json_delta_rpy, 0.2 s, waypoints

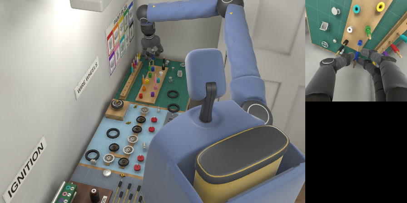R 937 -291 116, 23 -26 -94, 39 91 -16, 9, tips 0 -14 177, 15 22 178, -15 12 179. Base. Camera -551 519 1249, 66 -36 -66, -47 -88 1

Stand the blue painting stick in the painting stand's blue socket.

{"arm": {"position": {"x": 0.2, "y": 0.7, "z": -10.1}, "rotation": {"roll": 0.0, "pitch": 0.1, "yaw": 0.3}, "grip": 0.00, "thumb": {"thumb_x": 0.0, "thumb_y": 2.9, "thumb_z": -1.0}, "index": {"index_x": 0.0, "index_y": 0.4, "index_z": 0.0}, "middle": {"middle_x": 0.0, "middle_y": -4.6, "middle_z": -1.5}}}
